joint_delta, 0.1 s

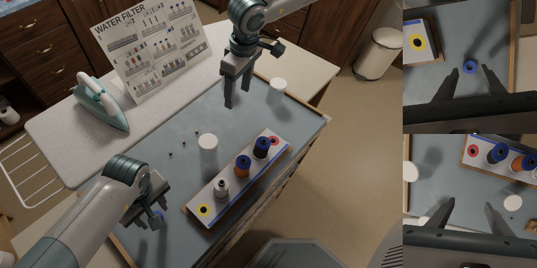R joints 108 30 -108 101 -76 79 -120, 603 -135 174, 0 0 -100, -12 99 0, 76. L joints 101 48 -116 115 -91 71 -115, 546 261 56, 0 0 -100, 0 100 0, 58. Torso joints 744. Base. Camera 304 285 738, 41 -37 -83, -70 -71 -3

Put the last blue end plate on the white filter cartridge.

R482521496409493516374500 L499500500500499499500500 T501 B500500500
